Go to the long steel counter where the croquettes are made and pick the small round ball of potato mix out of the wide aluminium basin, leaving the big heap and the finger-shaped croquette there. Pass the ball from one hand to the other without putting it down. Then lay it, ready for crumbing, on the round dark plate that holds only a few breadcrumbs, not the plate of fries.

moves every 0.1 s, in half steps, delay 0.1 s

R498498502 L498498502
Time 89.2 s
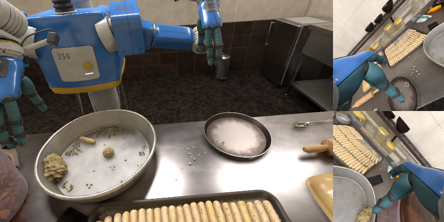C537 R420563325500600500515500401096t515488623i521606624m504606625e334526343 L525548381500600501486499599096t515512623i521394624m504394625e535559461

B496503500
B486511500
B474521500
B464528499
B460531500
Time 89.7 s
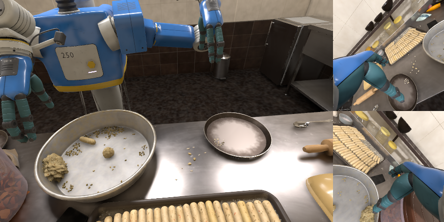C537 R424563332501600501515501401096t515488623i521606624m504606625e337526349 L528548388501600501486499599096t515512623i521394624m504394625e539559467

B463529500
B471523500
B484512500
hold
L477492486
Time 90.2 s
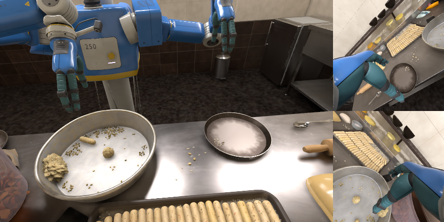C537 R437562352499600499515500401096t515488623i521606624m504606625e348526368 L542549408499600500486500599096t515512623i521394624m504394625e549559485

hold
hold
hold
hold
hold
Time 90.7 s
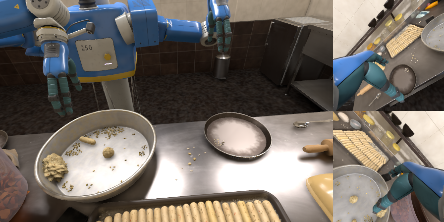C537 R434562350500600500515500401096t515488623i521606624m504606625e347526367 L538548406500600501486499599096t515512623i521394624m504394625e549559485

hold
hold
hold
hold
R500504506500496500500t500511501i500489501m500488500
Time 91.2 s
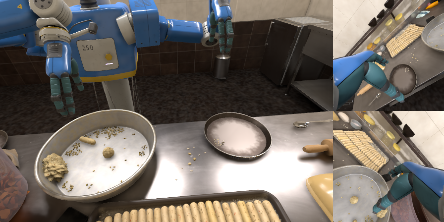C537 R435563350500600500515500401096t515488623i521606624m504606625e348526368 L539549406500600501486499599096t515512623i521394624m504394625e549559485

R503516508500492500500
R505530510500484500500t500514501i500487500m500488500
R505542514500476500500t500512500i500489500m500488500
R507552518500468498500t500502500i500499500m500499500
R507560518500466498500t500509500i500495500m500497500
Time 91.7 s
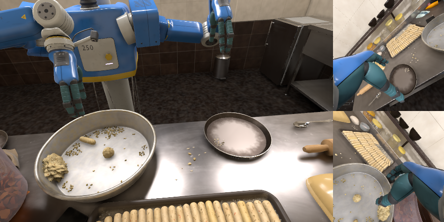C537 R436570352500600500528500404068t515505625i521588625m504589625e346529367 L539549406500600501486499599096t515512623i521394624m504394625e549559485

R507564516500464498500t500504500i500496500m500495500
R507566514500462500500m500495500 L498498502
R507568514500462500500t500501500i500497500m500495500
R505568514500464498500t500510500i500493500e480538507
R503566512500464498500t500499500i500499500m500499500
